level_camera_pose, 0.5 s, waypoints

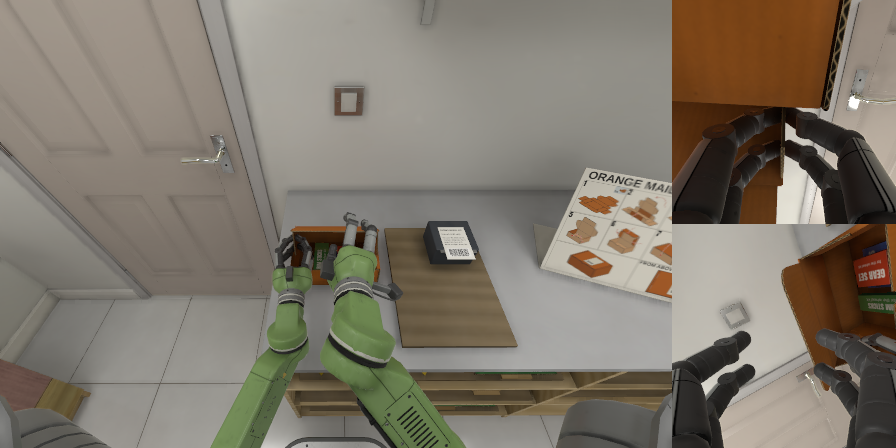R 25 444 362, 0 31 95, -36 89 -29, 59, tips 18 -38 146, 18 38 147, -18 38 147, -18 -38 147. L -108 597 465, -4 1 100, -100 5 -4, 0, tips 19 5 145, 18 -7 145, -18 -7 146, -18 5 146. Base. Head 0 48. Camera 1573, 0 74 67, 100 0 0
R506611340500531595464589471059t500500500i500500500m500500500r500500500 L473649366496501600400505496000t500500500i500500500m500500500r500500500 B500500500 E500500

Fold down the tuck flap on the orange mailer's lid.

R489605354499539592494592461060r500501500 Lt500471479i500543466m500543464r500458465
